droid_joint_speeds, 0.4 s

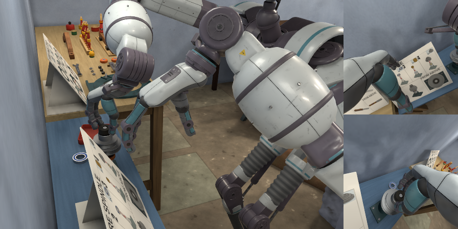R joints 142 18 -113 106 -96 99 -36, 695 -10 195, 0 1 -100, 49 -87 0, 44, tips 21 26 153, 33 89 155, 9 90 155. L joints 90 61 -31 128 66 -102 48, 628 297 333, 0 1 -100, -100 0 0, 119, tips 22 14 152, 30 -130 154, 6 -130 154. Torso joints 401. Base. Camera 841 833 703, -36 -80 -48, -92 39 4

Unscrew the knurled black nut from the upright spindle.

[-0.07, -0.23, -0.10, -0.72, 1.13, 0.29, 1.46, 0.63, 0.000, 0.000, 0.000, 0.000, 0.003, 0.000, 0.000, 0.000, 0.000, 0.00, -0.01, 0.00, 0.00, 0.00, 0.00, 0.00, 0.00, 0.000, 0.000, 0.000, 0.000, 0.000, 0.000, 0.000, 0.000, 0.000, 0.001, 0.000, 0.000, 0.000]
